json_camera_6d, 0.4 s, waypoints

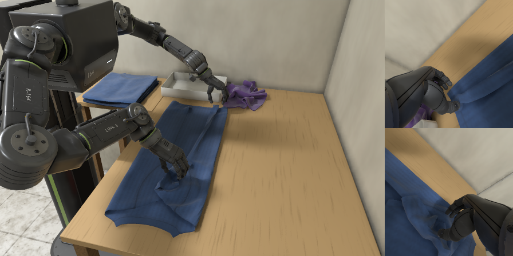R -54 126 823, 5 85 52, 97 8 -23, 35, tips 13 15 105, 17 63 105, 3 63 105, -11 64 102, -24 66 92. L 109 -116 1210, 6 85 52, -97 -8 23, 37, tips 13 -15 104, 18 -64 105, 3 -64 105, -10 -65 102, -23 -66 92. Base. Camera 612, 0 -84 -54
{"right": {"position": [-0.054, 0.126, 0.823], "rotation": [0.241, -0.521, 0.819, 0.969, 0.081, -0.233], "gripper": 0.035, "thumb": [0.013, 0.015, 0.105], "index": [0.017, 0.063, 0.105], "middle": [0.003, 0.063, 0.105], "ring": [-0.011, 0.064, 0.102], "little": [-0.024, 0.066, 0.092]}, "left": {"position": [0.109, -0.116, 1.210], "rotation": [-0.234, 0.522, -0.821, -0.971, -0.077, 0.227], "gripper": 0.037, "thumb": [0.013, -0.015, 0.104], "index": [0.018, -0.064, 0.105], "middle": [0.003, -0.064, 0.105], "ring": [-0.010, -0.065, 0.102], "little": [-0.023, -0.066, 0.092]}, "base": [0.000, 0.000, 0.000]}

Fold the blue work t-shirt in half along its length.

{"right": {"position": [-0.043, 0.120, 0.821], "rotation": [0.242, -0.521, 0.818, 0.959, 0.254, -0.122], "gripper": 0.044, "thumb": [0.013, 0.012, 0.105], "index": [0.017, 0.067, 0.105], "middle": [0.003, 0.067, 0.106], "ring": [-0.011, 0.067, 0.102], "little": [-0.023, 0.069, 0.092]}, "left": {"position": [0.107, -0.118, 1.205], "rotation": [-0.239, 0.523, -0.818, -0.961, -0.251, 0.121], "gripper": 0.046, "thumb": [0.013, -0.011, 0.104], "index": [0.018, -0.068, 0.105], "middle": [0.003, -0.068, 0.105], "ring": [-0.010, -0.069, 0.102], "little": [-0.023, -0.070, 0.092]}, "base": [0.000, 0.000, 0.000]}
